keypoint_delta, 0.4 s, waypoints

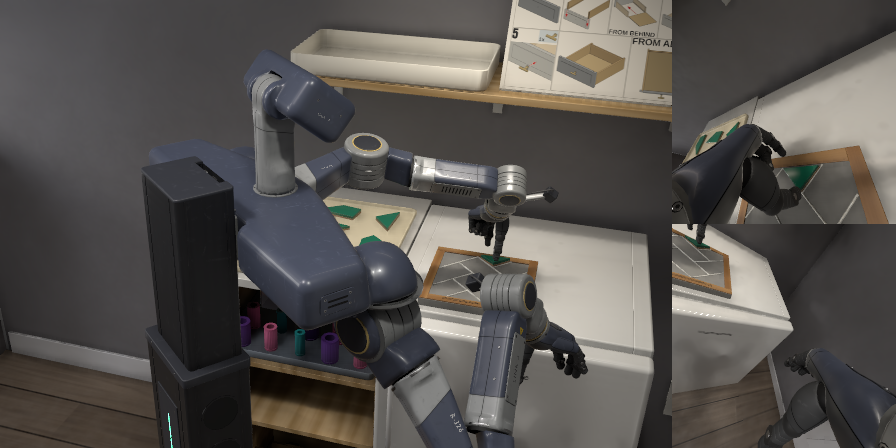R 350 862 1110, 0 100 0, 84 0 54, 96, tips 15 -12 123, 21 106 124, 4 106 125, -13 107 122, -28 104 102. L 361 901 1628, 0 100 0, 12 0 -99, 31, tips 15 -15 124, 16 -79 126, 7 -44 67, -10 -40 58, -22 -42 53. Base. Camera 1808, 0 46 89, 100 -1 0

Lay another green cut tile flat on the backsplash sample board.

R499500500501500501501499501t500500500 L366487589520501501482500503t500505500i499496500m500501507r500500507l501502506 B500500500
